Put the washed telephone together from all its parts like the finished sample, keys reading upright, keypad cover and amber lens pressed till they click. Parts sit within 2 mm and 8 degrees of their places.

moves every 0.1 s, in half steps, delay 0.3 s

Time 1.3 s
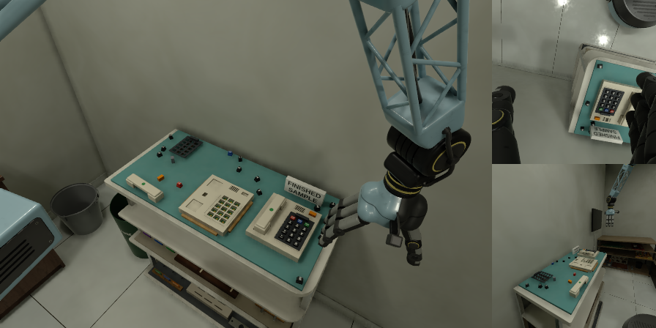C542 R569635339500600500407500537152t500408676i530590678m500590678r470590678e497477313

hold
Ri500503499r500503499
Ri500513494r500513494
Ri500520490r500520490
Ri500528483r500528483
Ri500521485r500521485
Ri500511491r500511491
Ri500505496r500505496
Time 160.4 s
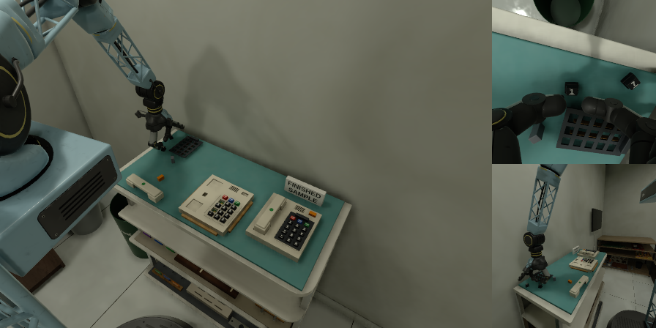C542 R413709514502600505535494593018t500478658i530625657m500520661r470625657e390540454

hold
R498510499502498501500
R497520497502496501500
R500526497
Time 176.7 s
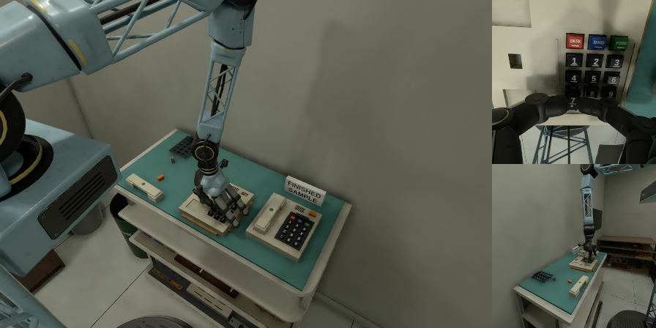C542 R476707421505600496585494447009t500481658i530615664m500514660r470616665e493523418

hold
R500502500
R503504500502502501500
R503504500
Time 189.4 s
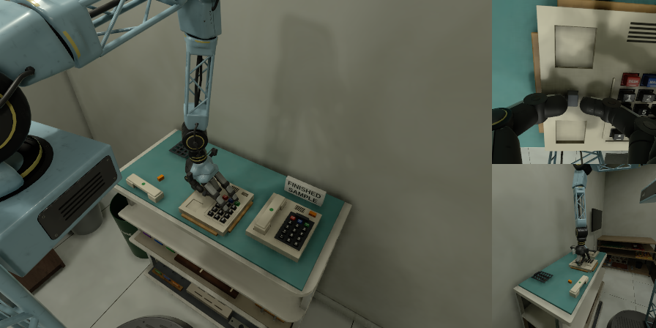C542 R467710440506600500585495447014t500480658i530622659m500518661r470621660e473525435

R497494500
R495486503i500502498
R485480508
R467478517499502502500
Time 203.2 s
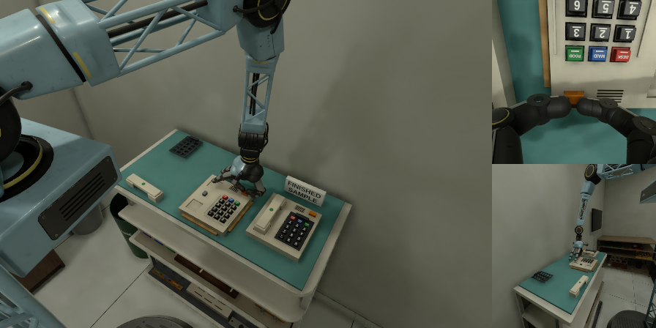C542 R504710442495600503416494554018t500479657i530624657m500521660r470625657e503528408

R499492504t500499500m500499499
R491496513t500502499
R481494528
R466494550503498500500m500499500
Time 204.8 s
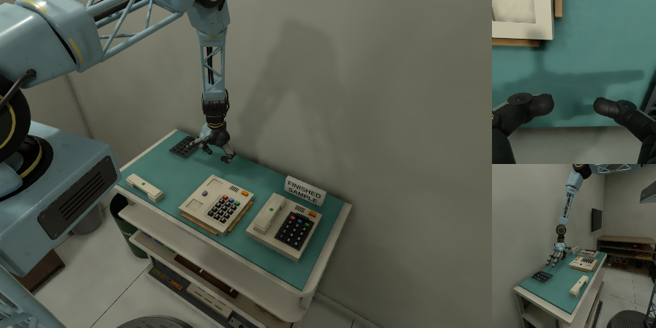C542 R471705492499599511416493553047t500463658i530624657m500534660r470625657e469531438

R434504599507500498500
R443504588507500498500
R448506574505500497500
R463506553
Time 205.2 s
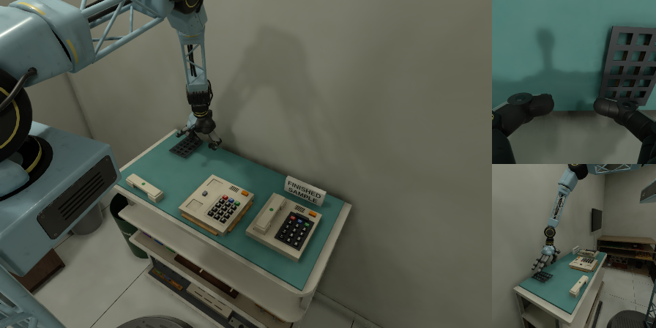C542 R456706514501599515415493553047t500463658i530624657m500534660r470625657e455538446

R478506531
R491502516
R498502506503500500500
hold
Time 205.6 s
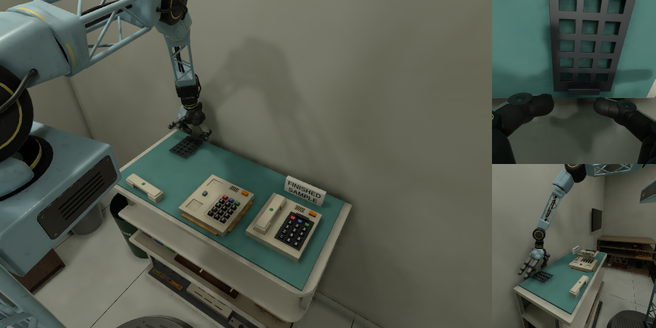C542 R447707528503598517415493553047t500463658i530624657m500534660r470625657e447544449

hold
hold
R494512498500498500500
R487522500
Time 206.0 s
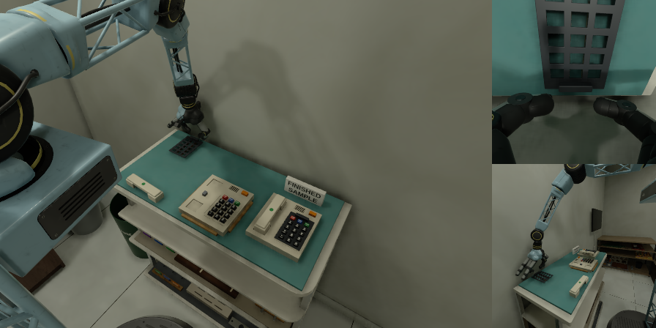C542 R446707529503598518415493553047t500463658i530624657m500534660r470625657e446545449

R490528499500498500500
R497522503
R500516500
R500510500
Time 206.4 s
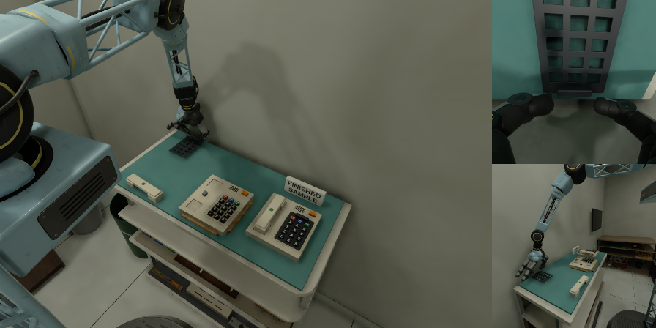C542 R444711529503598518415493552047t500463658i530624657m500534660r470625657e445548450

hold
R500500500
hold
hold
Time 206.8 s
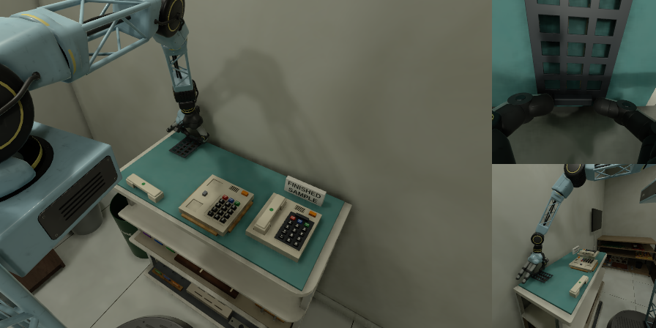C542 R444714529503598518415493552047t500463658i530624657m500534660r470625657e445551450

Rt500501500m500498500
Rt500504500m500495500
hold
Rm500495500
Rt500499500i500499501m500497499r500499501
Rt500501500i500496504m500495498r500495504
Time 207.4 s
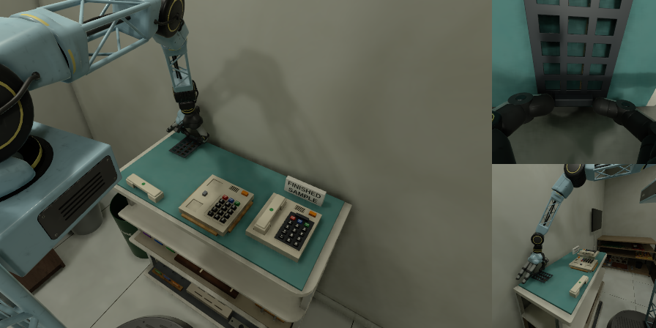C542 R444714529503598518415493552043t500465658i530624657m500532660r470625657e445550450

Rt500504499i500493506m500493498r500493506
Ri500494505r500493506
Ri500497502r500494504
Ri500497502r500496503
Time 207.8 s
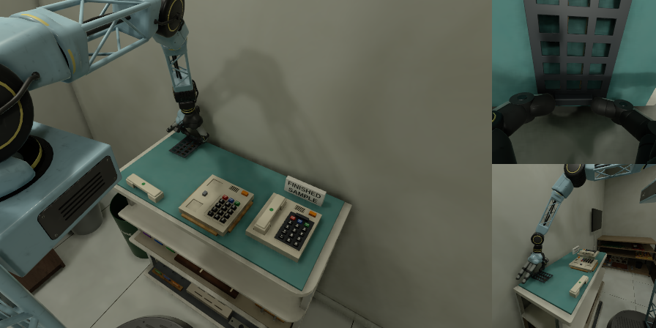C542 R444714529503598518415492552042t500465658i530623659m500531660r470622659e445550450

Ri500497502
Ri500497502r500499501
R500498500
R500492500
R500482500
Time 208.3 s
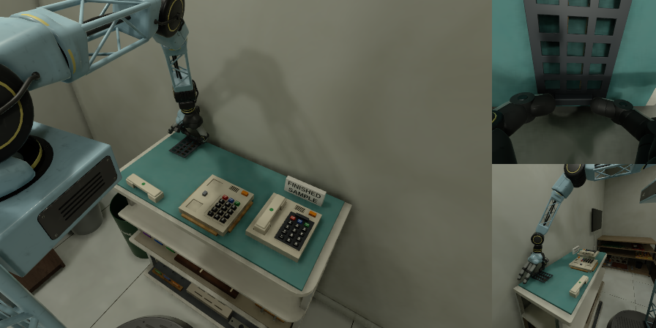C542 R444713529503598518415492552042t500466658i530615664m500531660r470615665e445550450

R500472500
R500464497
R501460498t500504498i500498502m500492497r500498502
R500460500t500505498i500497503m500491497r500496502
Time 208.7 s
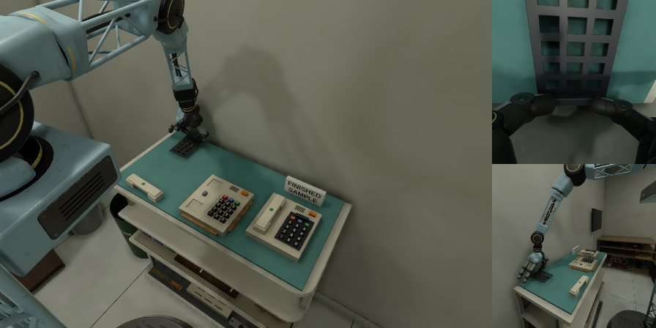C542 R444710529503598519415493552041t500466658i530614665m500530661r470615665e445547450

R500468500t500506498i500494504m500490497r500495503
R500476500i500494504m500491497r500494504
R500486500i500495503r500492505
Ri500493504r500492505
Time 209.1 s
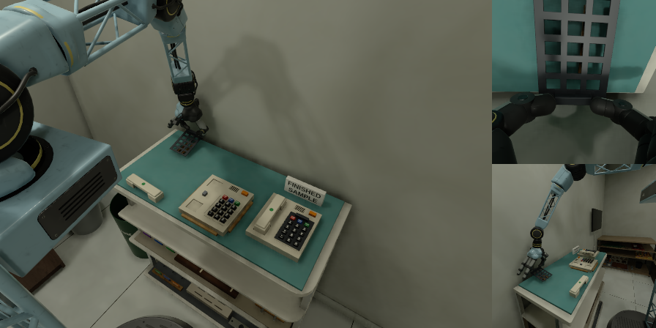C542 R444702529503598519415492552041t500466658i530612667m500530661r470610668e446539449

Ri500493504r500492504
Ri500493504r500493503
Ri500494503r500494503
Ri500508495r500507496
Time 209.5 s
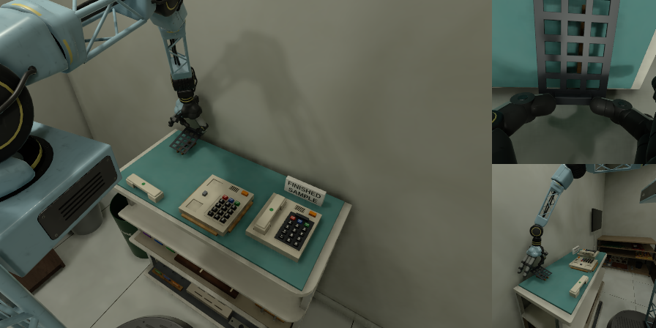C542 R444701529503598518415493552041t500466658i530604672m500530661r470602673e446538449

Rr500509495
Rr500509495
Ri500509494r500509494
Ri500509494r500509494
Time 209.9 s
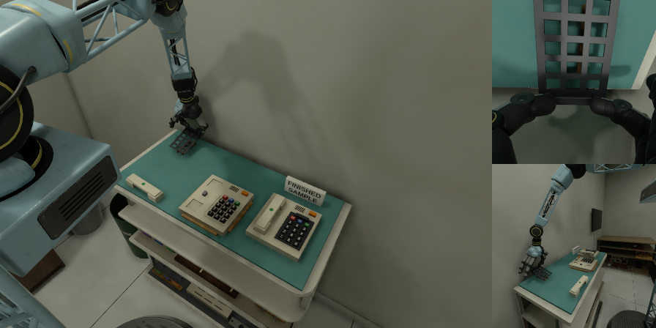C542 R444701529503598518415493552041t500466659i530606670m500530661r470603672e446538449

Ri500509494r500509494
Ri500509493r500509494
Rr500508494
hold
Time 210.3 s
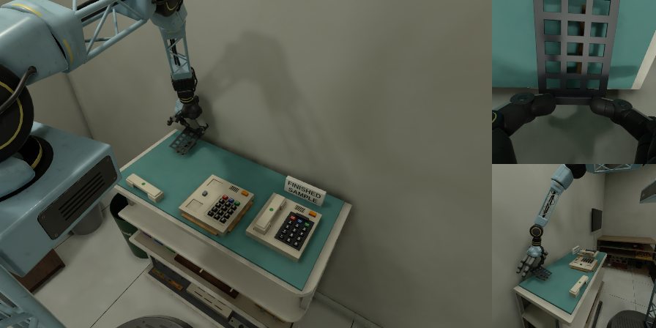C542 R444701529503598518415493552041t500466659i530617663m500530661r470614665e446538449

hold
R502498494
R505496488
R516492472497500500500
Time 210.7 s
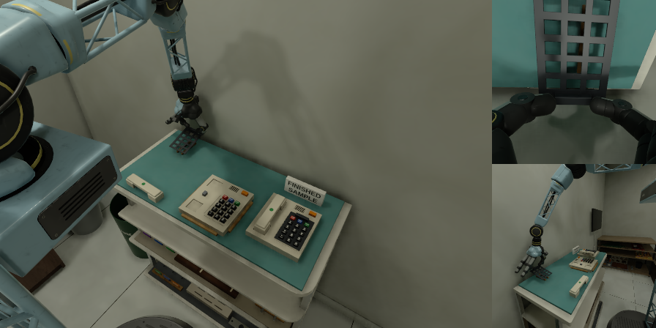C542 R444701529503598518415493552041t500466659i530621660m500530661r470622659e446538449

R527490450496500502500
R541488424495500503500
R551486404492500503500
R561488389490500505500
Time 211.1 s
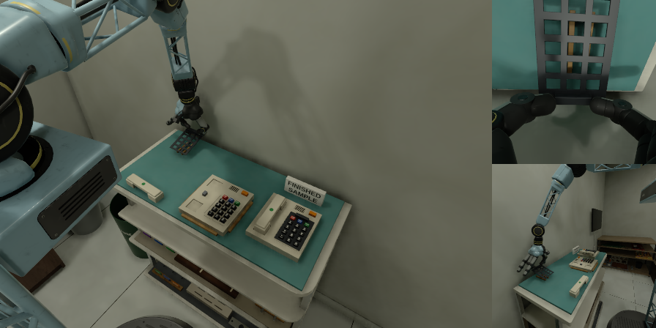C542 R447699524502598517415493552041t500466659i530621660m500530661r470622659e449534448

R563488383490500505500
R566490380489502504500
R564492379489502504500
R564494381489500504500
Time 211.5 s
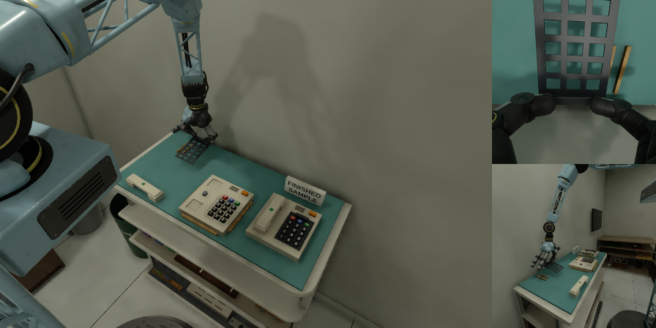C542 R459697502500599512415493552041t500466659i530621660m500530661r470622659e461524441

R564498379489500504500
R566502380489500504500
R563508380489500504500
R563514383489500504500
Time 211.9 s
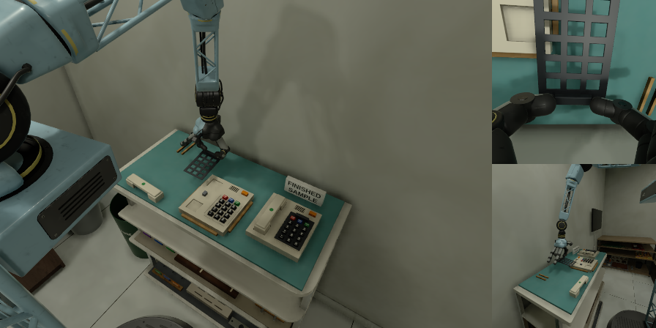C542 R473695476497600505415495553041t500466659i530621660m500530661r470622659e474517432

R561520386490502505500
R556524398490502505500
R547526414492500503500
R531524439
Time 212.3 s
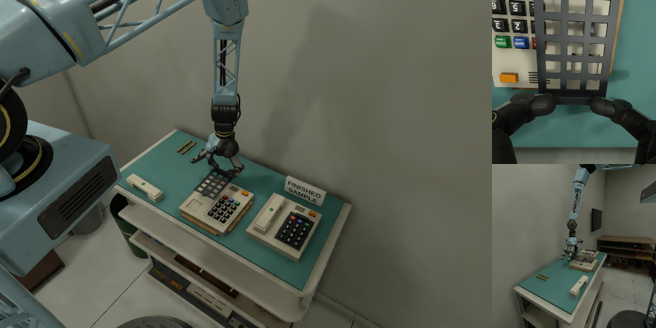C542 R486698451495600499416496554041t500466659i530621660m500530661r470622659e489517420

R518518463496500502500
R509508484
R504504493
R501502498498500499500
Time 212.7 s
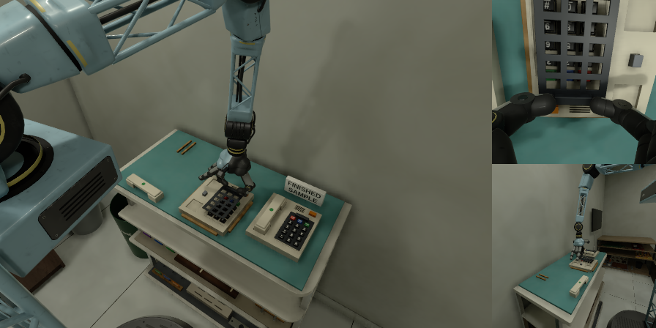C542 R493703438492600495416496554041t500466659i530621660m500530661r470622659e498521413

hold
hold
hold
R500504500
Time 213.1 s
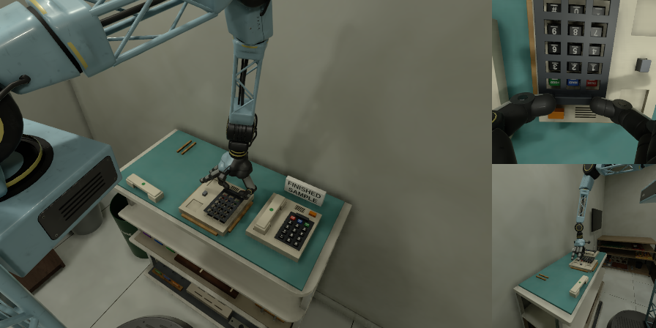C542 R493704437493600494416497554041t500466659i530621660m500530661r470622659e498522413

R499508502
R499510502
R502510501
R502508501
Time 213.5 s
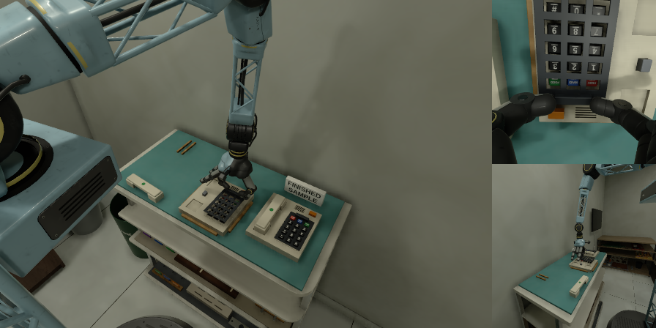C542 R493704437493600494416497554041t500466659i530621660m500530661r470622659e498522413

R500506500
R500506500
R500508500
R500508500
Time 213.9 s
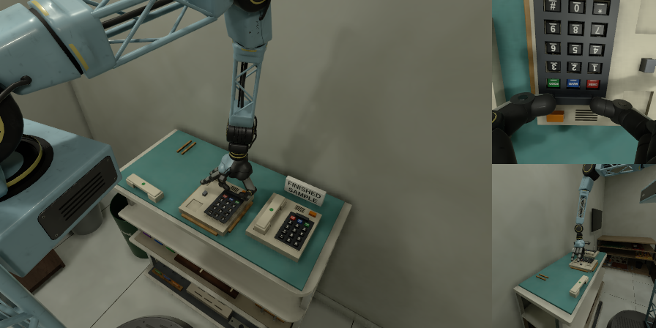C542 R494706437493600494416497554041t500466659i530621660m500530661r470622659e498524414

R498506499
R498504499
hold
R500502500
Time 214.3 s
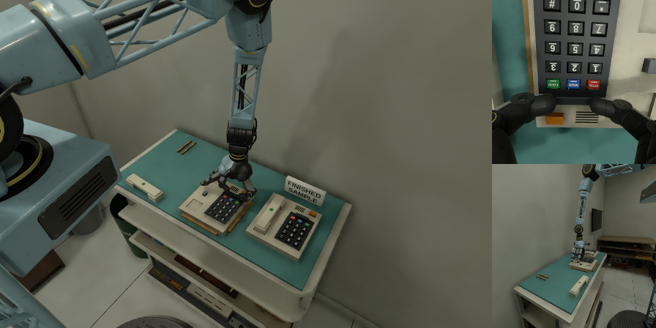C542 R494708437493600494416497554041t500466659i530621660m500530661r470622659e498526414

hold
hold
hold
Rt500503499m500495499r500502498
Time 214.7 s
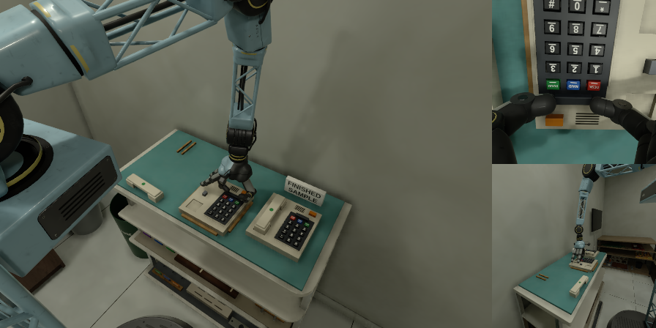C542 R493708437493600494416497554041t500466659i530621660m500530661r470622659e498526414

Rt500499500i500501500m500499500r500501500
Rm500501500r500500501
hold
Rt500498500m500502500r500498501
Rt500497500i500502499m500504500r500501499
Rt500498499i500503498m500504499
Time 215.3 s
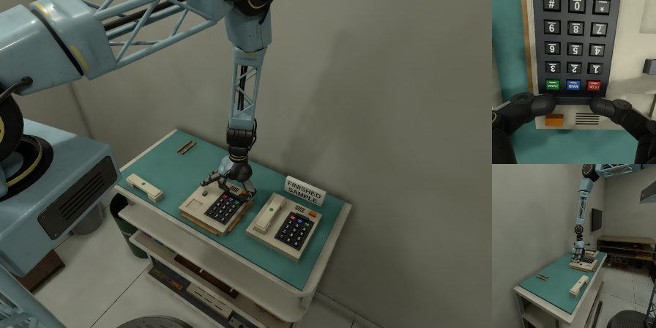C542 R493708437493600494416497554041t500465658i530621660m500530661r470624658e498526414

Ri500502498r500503497
R500496500r500505496
R500492500
R500490500i500501499r500503497
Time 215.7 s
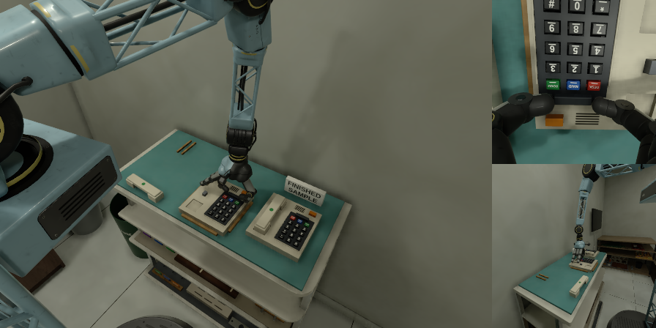C542 R493708437493600494416497554047t500463658i530623659m500534660r470620661e498526414

R498494499i500501499r500504496
R494494492501500498500t500501500r500504496
R487492481503500497500r500503497
R479492469505500494500r500503497
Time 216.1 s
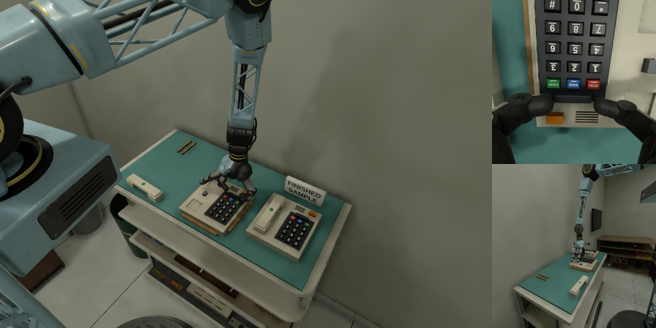C542 R494707437493600494416497554048t500463658i530624657m500535660r470621661e498525414

R473494458506500492500
R471496457506500492500r500503497
R477498465505500494500r500503497
R487500476r500506495
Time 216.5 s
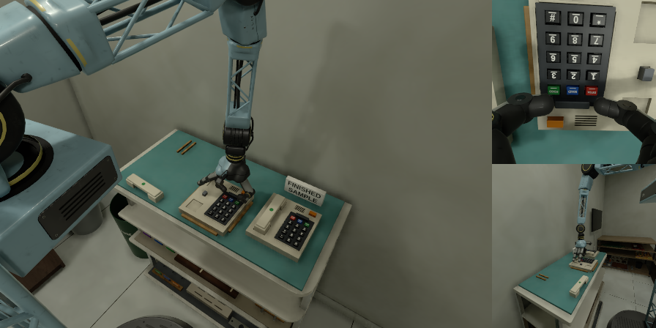C542 R491706432496600497416498554048t500464658i530625657m500535660r470619662e490520421

R495502488501500498500r500507494
Rr500507493
Rr500503497
Rr500502498
